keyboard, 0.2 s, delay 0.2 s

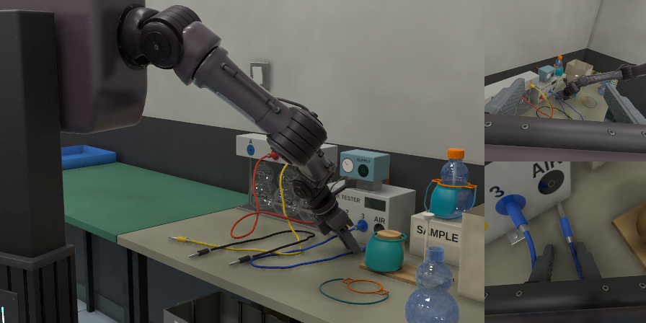R 275 505 1546, 55 82 16, 28 0 -96, 31. L -280 44 1777, 95 7 -32, -30 -13 -94, 110. Base. Camera 522, 0 18 98, 100 0 0

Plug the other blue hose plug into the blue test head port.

R> d12 w3 q1 L> d1
